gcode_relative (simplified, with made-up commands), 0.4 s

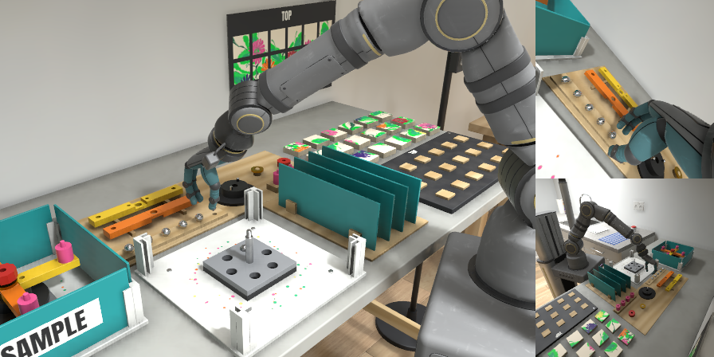R 575 51 56, -1 0 -100, 96 -28 -1, 26, tips 12 20 105, 20 59 106, 6 59 106. Base. Camera 133 714 478, 39 -81 -43, -90 -43 0

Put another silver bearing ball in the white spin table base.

G91 G1 X7.9 Y-3.7 Z-1.4 A0.0 B0.1 C-1.2 S26.6
